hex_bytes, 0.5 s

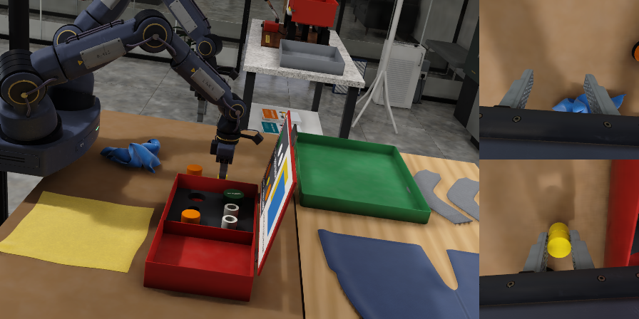R 46 717 1515, 0 100 -1, -7 -1 -100, 27. L -42 606 1742, 0 100 0, -8 0 -100, 65. Base. Camera 1573, 5 39 92, 99 -13 0

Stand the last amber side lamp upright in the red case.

7AE909494800800800FCB891B899158057FBBFB541800800800
